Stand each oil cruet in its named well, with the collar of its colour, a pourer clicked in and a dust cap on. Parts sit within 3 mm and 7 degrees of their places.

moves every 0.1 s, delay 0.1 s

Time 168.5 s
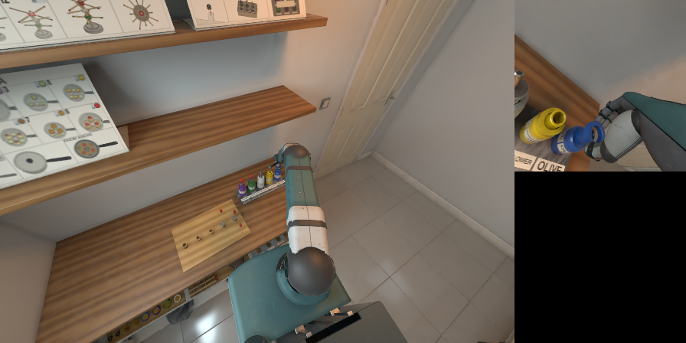C549 R537722452518598504480500598038t515521624i521573625m504574625e534608359

R500514501
R500514500
R500512500500500500500
R500510499
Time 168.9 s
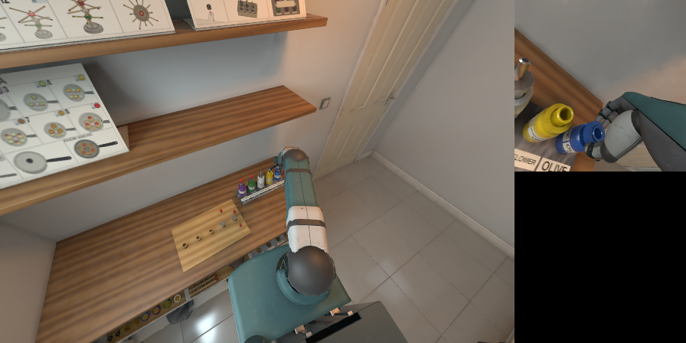C549 R537728452518598504480500598038t515521624i521573625m504574625e534614359

R500506500
R500503500
hold
hold
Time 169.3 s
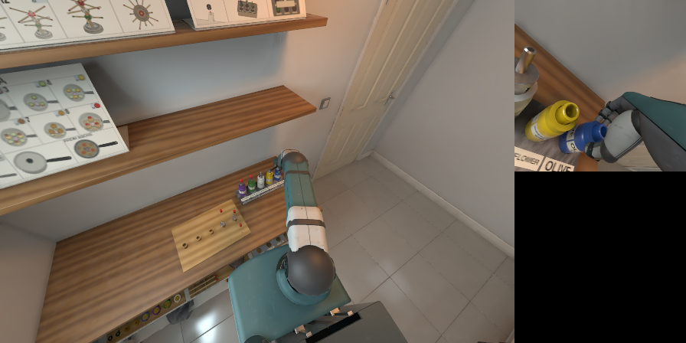C549 R537730452518598504480500598038t515521624i521573625m504574625e534617359

Rt501506499i499496500m500497499
R500499500t501500500i500499500m500499500
Rt500498500i500502500m500502500
Rt500496500i500504500m500505500
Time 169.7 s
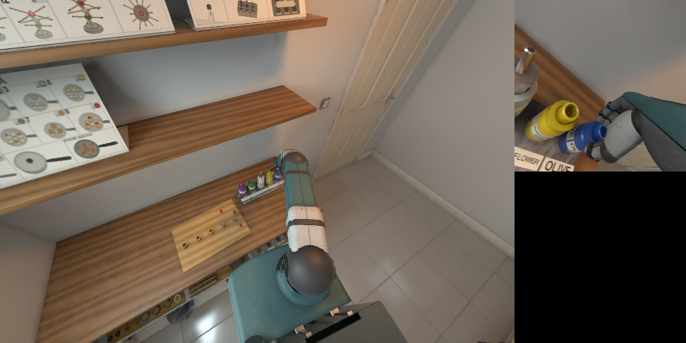C549 R537730452518598504480500598040t515519624i521574625m504574625e534616359

Rt499493500i500507500m500508500
Rt500494500m500505500
Ri500503500
R500499500t500497500i500502500m500502500
